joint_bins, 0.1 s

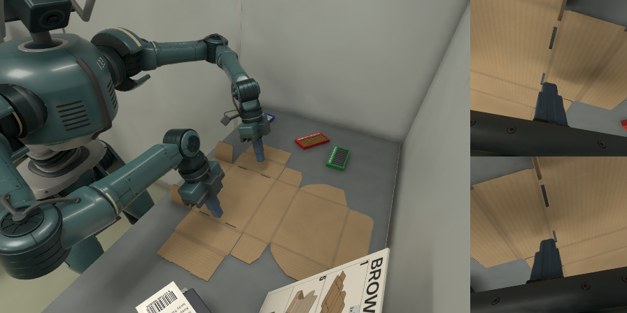R joints 82 25 -89 106 -117 82 -90, 476 -36 55, 34 7 -94, 12 99 12, 0. L joints 87 55 -93 107 -104 66 -131, 509 218 56, 32 -15 -94, 12 99 -12, 0. Torso joints 338. Base. Camera 682 -477 596, -28 75 -60, 93 37 3

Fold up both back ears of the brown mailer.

129 132 127 119 130 126 115 0 128 122 129 110 131 128 114 0 128 128 128 128
